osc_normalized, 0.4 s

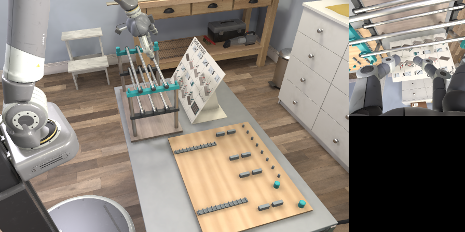R 607 148 355, 30 -10 -95, 54 84 8, 30, tips 0 -28 176, 30 125 157, 0 25 178, -30 124 157. Base. Camera 49 -799 900, 45 62 -64, 81 -59 -1

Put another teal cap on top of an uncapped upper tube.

[0.102, -0.593, -0.106, -0.014, 0.007, -0.023, 0.61, 0.000, 0.000, 0.000, 0.000, 0.000, 0.000, 0.000, 0.000, 0.000, 0.000, 0.000, 0.000, 0.000, 0.000, 0.000]
